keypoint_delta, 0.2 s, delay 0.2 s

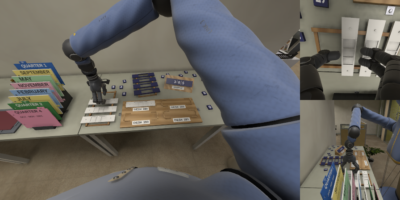R -336 546 479, 0 100 -1, 7 -1 -100, 47, tips 0 -36 159, 15 34 160, -15 34 160. Base. Head 1 50. Camera 606, 0 76 64, 100 0 0

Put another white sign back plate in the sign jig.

R483508500497500507498501498t500500500i500500500m500500500 B500500500
